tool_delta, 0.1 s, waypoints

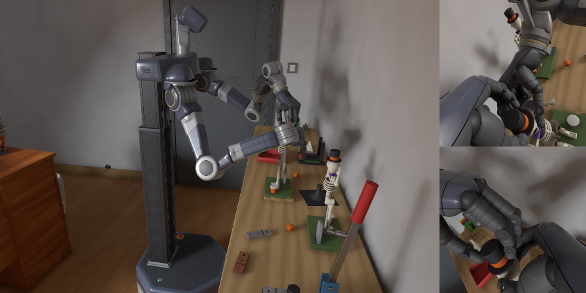R 277 387 1186, -28 42 86, 95 1 31, 29, tips 16 23 124, 26 68 125, 7 66 125, -10 43 55, -22 42 51. L 274 343 1191, 0 100 0, -56 0 83, 37, tips 15 -21 125, 24 -73 125, 7 -73 125, -10 -40 66, -21 -39 59. Base. Camera 648, 0 35 94, 100 -1 0

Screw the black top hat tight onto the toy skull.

R500501500499501500485t504541483i496478492m499486494r500500501l500500500 L500499500500500465501t500500500i500500500m500500500r500499499l500500500 B500500500
